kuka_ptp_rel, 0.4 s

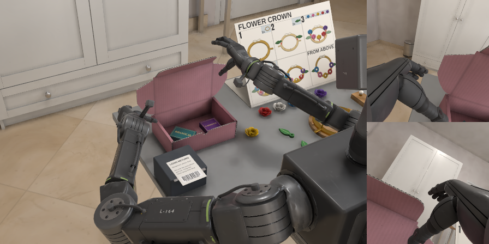R joints 50 23 -43 94 -12 -43 67, 707 -86 247, 79 26 -56, 60 -9 80, 81, tips 12 -11 103, 18 89 104, 3 89 105, -11 90 102, -23 88 86. L joints 57 47 -60 87 42 -33 94, 687 193 136, 40 -72 -57, -88 -47 -3, 81, tips 13 11 103, 18 -87 105, 3 -89 106, -11 -90 102, -24 -88 86. Torso joints 598. Base. Camera -352 608 1007, 68 -37 -63, -47 -88 1

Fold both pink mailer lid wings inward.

R: PTP_REL {A1 -2.96, A2 0.24, A3 5.69, A4 -0.12, A5 5.79, A6 -2.95, A7 6.89}
L: PTP_REL {A1 -0.69, A2 -13.31, A3 6.18, A4 -9.34, A5 -17.18, A6 -5.27, A7 11.96}
